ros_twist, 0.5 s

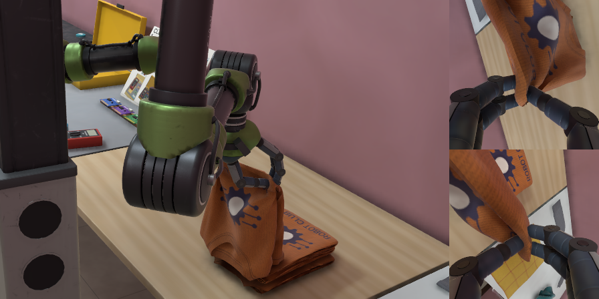R 330 -78 258, 61 -16 -78, 75 -19 63, 2, tips 0 -8 141, 12 11 145, -12 11 145. L 308 65 258, 58 -24 -77, -72 29 -63, 1, tips 0 8 141, 12 -12 145, -12 -8 143. Base. Camera -319 -920 770, 50 77 -39, 85 -52 6

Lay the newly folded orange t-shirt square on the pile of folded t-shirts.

right_twist: {linear: {x: 0.071, y: 0.006, z: -0.044}, angular: {x: 0.03, y: 0.12, z: 0.00}}
right_gripper: {position: 0.000}
right_thumb: {thumb_x: 0.000, thumb_y: 0.000, thumb_z: 0.000}
right_index: {index_x: 0.000, index_y: 0.000, index_z: 0.000}
right_middle: {middle_x: 0.000, middle_y: 0.000, middle_z: 0.000}
left_twist: {linear: {x: 0.072, y: 0.008, z: -0.044}, angular: {x: 0.05, y: 0.11, z: 0.00}}
left_gripper: {position: 0.000}
left_thumb: {thumb_x: 0.000, thumb_y: 0.000, thumb_z: 0.000}
left_index: {index_x: 0.000, index_y: 0.000, index_z: 0.000}
left_middle: {middle_x: 0.000, middle_y: 0.000, middle_z: 0.000}
cmd_vel: {linear: {x: 0.000, y: 0.000}, angular: {z: 0.000}}
